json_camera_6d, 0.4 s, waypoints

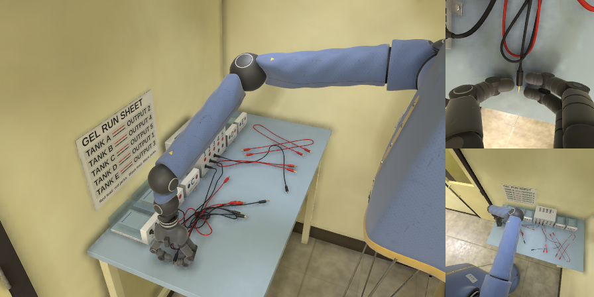R -164 385 1252, 3 83 55, 98 7 -16, 17, tips 0 -21 158, 15 18 160, -15 18 160. Base. Camera 1016, -2 -83 -55
{"arm": {"position": [-0.164, 0.385, 1.252], "rotation": [0.173, -0.549, 0.818, 0.985, 0.071, -0.160], "gripper": 0.017, "thumb": [0.000, -0.021, 0.158], "index": [0.015, 0.018, 0.160], "middle": [-0.015, 0.018, 0.160]}, "base": [0.000, 0.000, 0.000]}

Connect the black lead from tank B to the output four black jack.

{"arm": {"position": [-0.162, 0.378, 1.263], "rotation": [0.181, -0.545, 0.819, 0.983, 0.082, -0.163], "gripper": 0.016, "thumb": [0.000, -0.021, 0.158], "index": [0.015, 0.019, 0.160], "middle": [-0.015, 0.019, 0.160]}, "base": [0.000, 0.000, 0.000]}
